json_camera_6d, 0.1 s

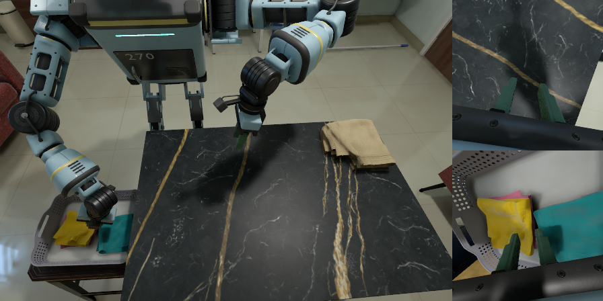R -484 269 869, -48 54 69, 87 25 42, 26. L 36 -32 693, -21 65 73, -8 -76 65, 36. Base. Camera 1471, 1 -58 -81
{"right": {"position": [-0.484, 0.269, 0.869], "rotation": [-0.056, -0.806, 0.589, 0.874, 0.246, 0.419], "gripper": 0.026}, "left": {"position": [0.036, -0.032, 0.693], "rotation": [-0.975, -0.074, -0.211, -0.082, -0.758, 0.647], "gripper": 0.036}, "base": [0.000, 0.000, 0.000]}

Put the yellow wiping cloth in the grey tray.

{"right": {"position": [-0.476, 0.262, 0.860], "rotation": [-0.055, -0.805, 0.591, 0.902, 0.213, 0.374], "gripper": 0.026}, "left": {"position": [0.036, -0.032, 0.693], "rotation": [-0.975, -0.074, -0.211, -0.082, -0.758, 0.647], "gripper": 0.036}, "base": [0.000, 0.000, 0.000]}
